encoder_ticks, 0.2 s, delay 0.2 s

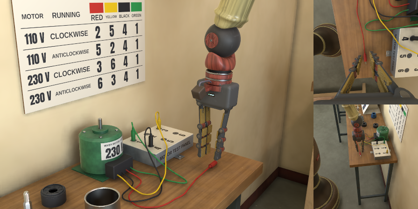R joints -8 42 -4 122 6 18 81, 541 84 51, 3 4 -100, 98 20 4, 26. Torso joints 254. Base. Camera 6 703 419, 74 -61 -29, -63 -77 0
1954,2521,2005,3432,2114,2257,2971,26,254,0,0,2048

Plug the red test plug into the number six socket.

1924,2540,2008,3417,1946,2269,3135,26,254,0,0,2048
